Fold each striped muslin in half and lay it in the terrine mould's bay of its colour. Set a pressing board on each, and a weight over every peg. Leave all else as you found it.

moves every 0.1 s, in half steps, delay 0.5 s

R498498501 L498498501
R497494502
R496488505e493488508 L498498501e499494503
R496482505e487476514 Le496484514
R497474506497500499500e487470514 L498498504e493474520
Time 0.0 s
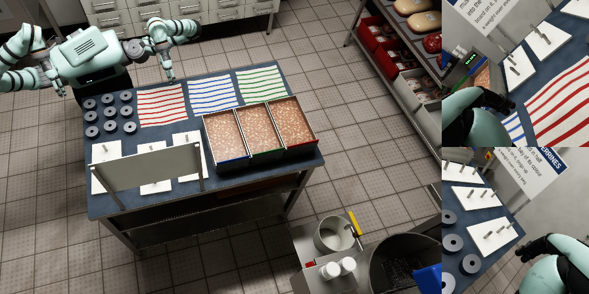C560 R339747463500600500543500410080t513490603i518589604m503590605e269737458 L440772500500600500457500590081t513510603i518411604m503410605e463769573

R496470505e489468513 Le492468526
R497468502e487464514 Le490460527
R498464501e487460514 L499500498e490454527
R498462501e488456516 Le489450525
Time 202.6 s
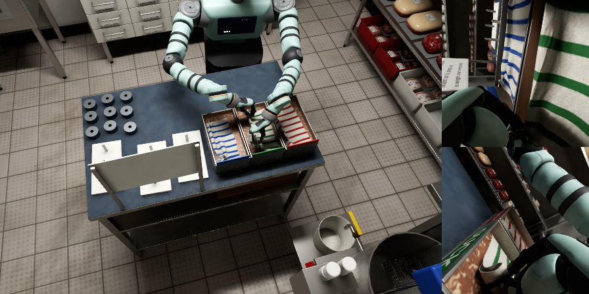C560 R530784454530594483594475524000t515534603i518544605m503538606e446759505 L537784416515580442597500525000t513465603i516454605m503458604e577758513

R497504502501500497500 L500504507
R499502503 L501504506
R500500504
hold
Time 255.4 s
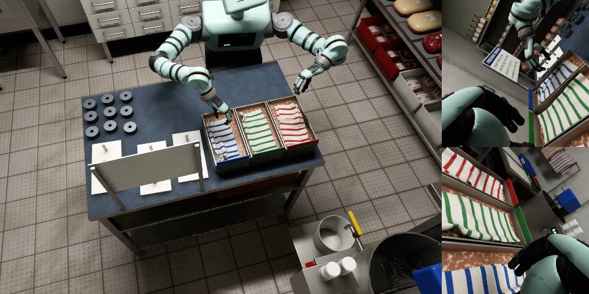C560 R498770438499600491581495442035t513515604i518563605m504563605e431754504 L577747459481592466579535550024t512479605i518443605m504443605e629766528

R452502481503514501500 L499486519502496508500
R472500491502510499500 L498490513502498503500
R486498496 L500494507501500502500
hold
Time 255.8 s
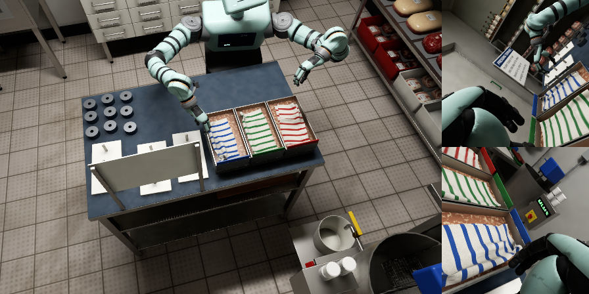C560 R476771428500600497566498425038t513514604i518565605m503565605e427754505 L576742466472591469570541558024t512479605i518443605m504443605e634765533

hold
hold
hold
hold
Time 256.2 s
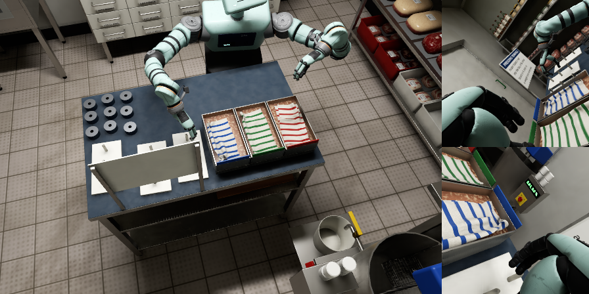C560 R467772423501600500558500419039t512514604i518565605m503566605e427754505 L576739469469590470566543561024t512479605i518443605m504443605e635764534

R502496503
R504496502
L501496502
hold
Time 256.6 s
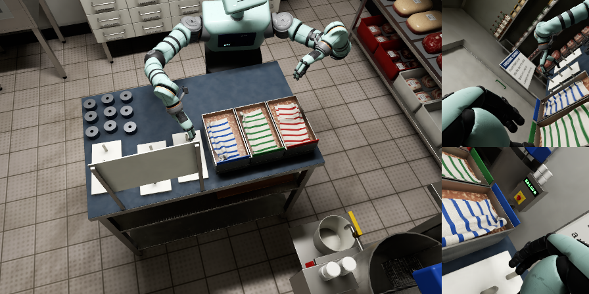C560 R467772423500600500558500419039t512514604i518565605m503566605e427754505 L576739470468590470566544561024t512479605i518443605m504443605e635764534

hold
L499498503
R498498504
R496498505 B500499502
R492496507500502500500 B500498505
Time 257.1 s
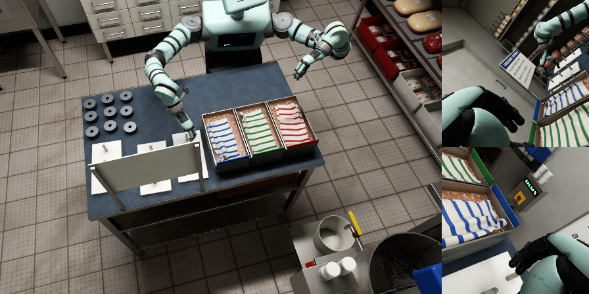C560 R467772423500600500559500419039t512514604i518565605m503566605e428754505 L576739469468590470566544561024t512479605i518443605m504443605e635764534

R488496507 B499498506
R486498508500504500500 B499497507
R484496509500504500500 B499496509
R480496509500504500500 B499495511
R475498510500504500500 B499495512
R474498511500506500500 B499495514
R473496513500506500500 B499494515
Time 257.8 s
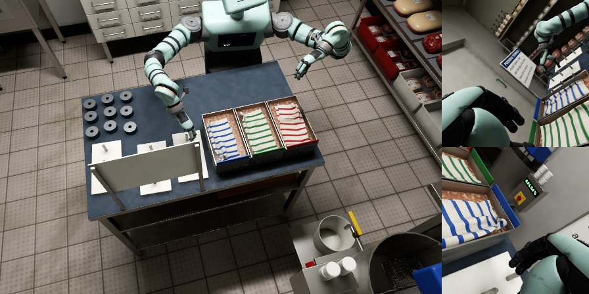C560 R467772423500600500559500419039t512513604i518565605m503566605e426754505 L577740470469590470565544562024t512479605i518443605m504443605e635764537

R471496514500506500500e481496511 B499493516
R467496515500508500500 B499493518
R464496514500508500500 B499493519
R464496514500508500500 B499492519
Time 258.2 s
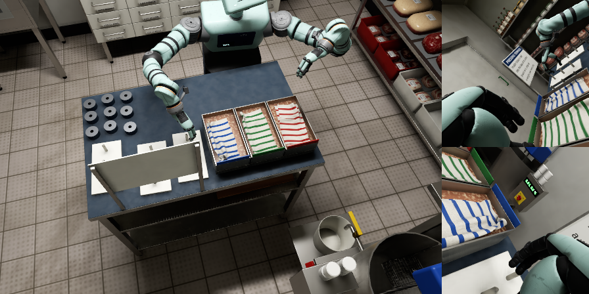C560 R467772423500600500559500419039t512513604i518565605m503566605e424755504 L580740473470590469563544564024t512479605i518443605m504443605e636764542

R465496516500508500500 B498491520
R461498516500508500500 B498491522
R459498517500508500500 B498491523
R461496516500510500500 B498491523
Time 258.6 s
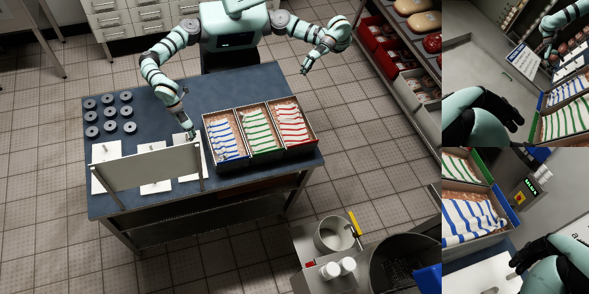C560 R467772423500600500558500419039t512513604i518565605m503566605e421754503 L584740476471590467560544567024t512479605i518443605m504443605e636764546

R459496517500510500500 B499491523
R457498518501508502500 B499491523
R458498515501508502500 B498490523
R459496517500510500500 B498490524
